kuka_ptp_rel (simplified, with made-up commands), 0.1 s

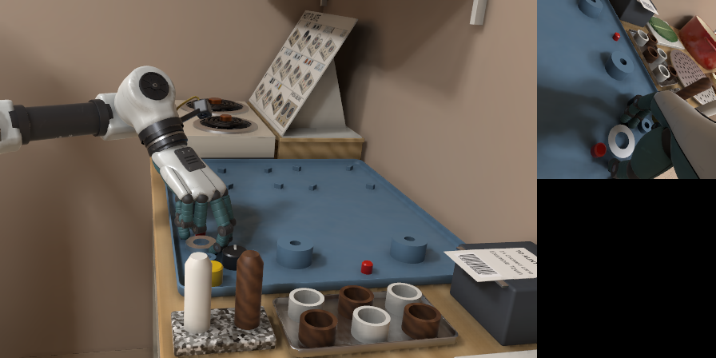R joints 5 44 83 7 -82 79, 389 -610 19, 0 -1 -100, 16 -99 0, 52, tips 15 13 124, 24 80 126, 6 80 125, -10 40 66, -21 39 60. Torso joints 423. Base. Camera -68 -1214 369, 66 68 -32, 73 -68 6

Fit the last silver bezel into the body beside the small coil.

GRIP(41.8)
